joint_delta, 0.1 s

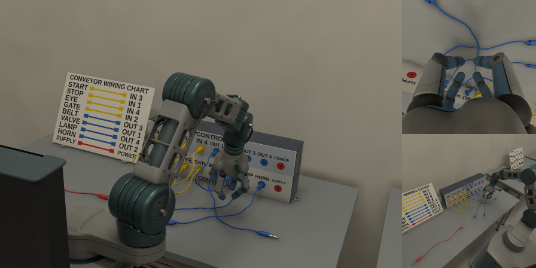R joints 91 -77 29 97 -12 45 -83, 503 -226 896, 18 11 -98, 19 97 14, 33, tips 0 -26 158, 27 0 158, 0 26 157, -27 0 157. Torso joints 565. Base. Camera -749 -604 1625, 86 33 -38, 37 -93 5

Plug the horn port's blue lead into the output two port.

R503454473546498525339501t500499500i500500500m500500500r500500500 B500500500
